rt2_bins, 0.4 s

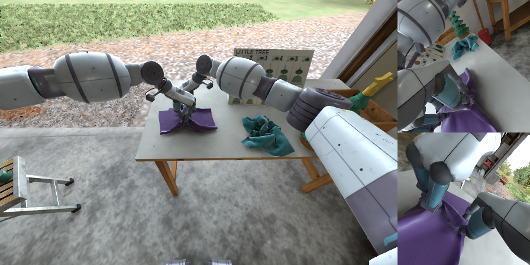R 810 78 41, 0 3 -100, -10 99 3, 0, tips 22 46 154, 29 65 155, 4 61 154. L 701 62 78, 1 -1 -100, -10 100 -1, 0, tips 21 -42 154, 31 -60 154, 7 -57 153. Base. Head 0 52. Camera 219 0 564, 62 0 -78, 0 -100 0

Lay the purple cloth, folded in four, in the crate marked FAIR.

0 127 127 158 128 128 128 255 128 128 128 128 128 128 128 128 128 128 128 133 128 128 128 254 128 128 128 128 128 128 128 128 128 128 128 128 128 128
